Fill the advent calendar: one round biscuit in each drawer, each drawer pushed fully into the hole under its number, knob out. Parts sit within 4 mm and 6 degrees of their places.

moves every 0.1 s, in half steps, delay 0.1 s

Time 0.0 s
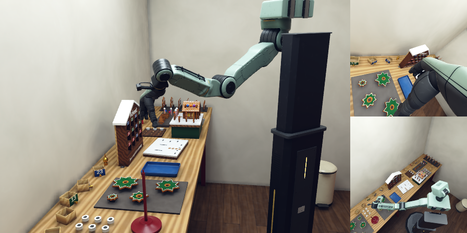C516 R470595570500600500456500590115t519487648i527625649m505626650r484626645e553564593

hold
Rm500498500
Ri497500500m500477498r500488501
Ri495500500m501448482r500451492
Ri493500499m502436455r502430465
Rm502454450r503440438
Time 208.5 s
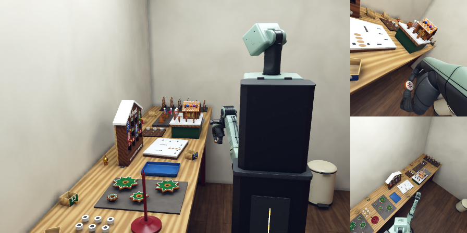C516 R562672696500600500480500598016t522531629i523580631m508553580r487550571e583671604

B489500500
hold
hold
hold
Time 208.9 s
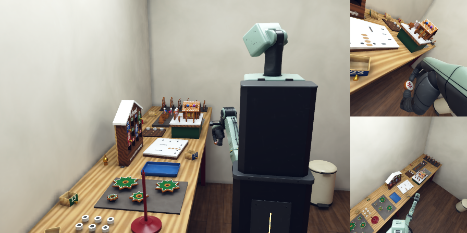C516 R561672691500600500480500598016t522531629i523580631m508553580r487550571e582671598

hold
hold
hold
hold
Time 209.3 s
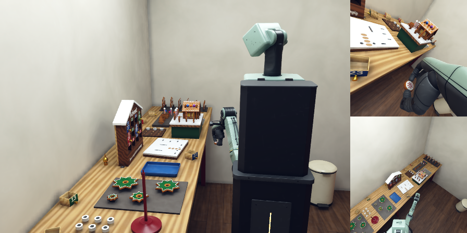C516 R561672691500600500480500598016t522531629i523580631m508553580r487550571e582671599

R490500498
R477496494500502500500
R455494489500504500500
R438492485500506500500
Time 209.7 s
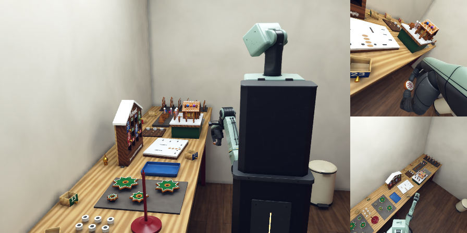C516 R559672691499600500481500598016t522531629i523580631m508553580r487550571e580671598

R420490480500508500500
R407486477500508500500
R403484476500508500500
R409484478500508500500
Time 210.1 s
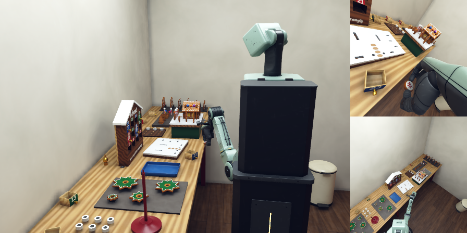C516 R542670687499600500487500599016t522531629i523580631m508553580r487550571e571670597

R420488480500506500500
R438496485500504500500
R463512491
R483526496500502500500
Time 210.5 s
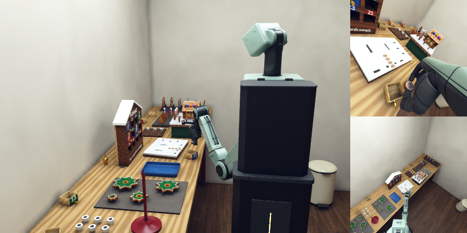C516 R524667682500600500492500600016t522531629i523580631m508553580r487550571e561668596

R494528499
R500524500
R502514500
hold
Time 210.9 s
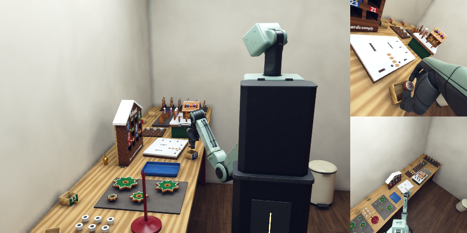C516 R521673682500600500493500600016t522531629i523580631m508553580r487550571e561670594

hold
hold
hold
R500506500
R498514500
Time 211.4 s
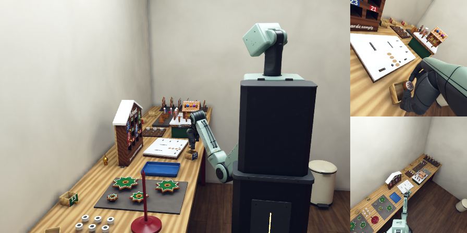C516 R522674682500600500492500600016t522531629i523580631m508553580r487550571e561670593

R498524501
R498530501498500500500
R498526501
R500516500
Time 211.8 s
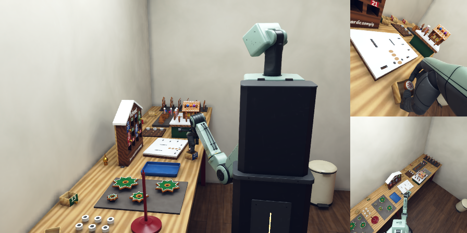C516 R521679682500600499493501600016t522531629i523580631m508553580r487550571e562671592

R500508498
hold
R500500500t500500499i500499500
Rt500499500i500501500
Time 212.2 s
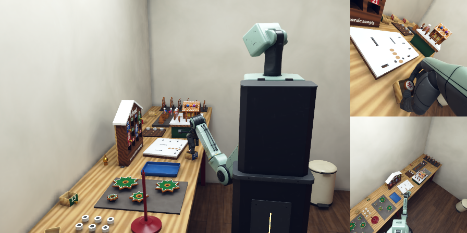C516 R521681682500600499493501600016t522531629i523580631m508553580r487550571e562672591

hold
Rt500499500i500501500
Rt500499500i500501500
Rt500496501i499504500
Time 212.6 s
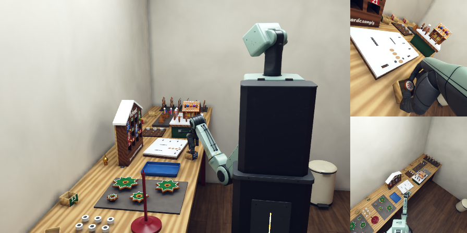C516 R521681682500600499493501600018t522530629i523581631m508553580r487550571e562672591

Rt500496500i499505500
Rt500498500
hold
R500498500i500502500
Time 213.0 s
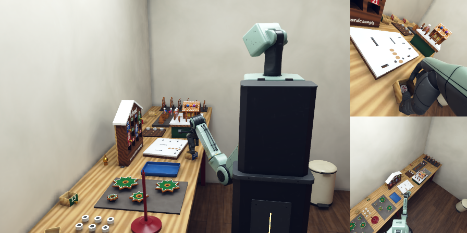C516 R521681682500600499493501600024t522526629i522585630m508553580r487550571e562672591

R500482500i500501500
R500464500m500500501r500500501
R500456500i500499500m500499505r500499504
R500458500t500501500m500500507r500499506
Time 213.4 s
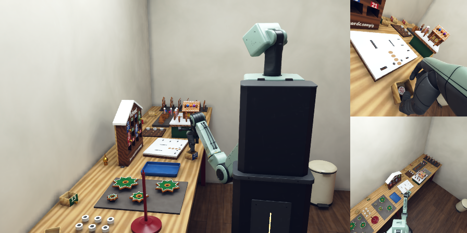C516 R521676682500600500492500600024t522527629i522586631m508553581r487550572e561671592

R500474500m500500506r500499506
Rm500500504
Rr500500502
Rr500500501
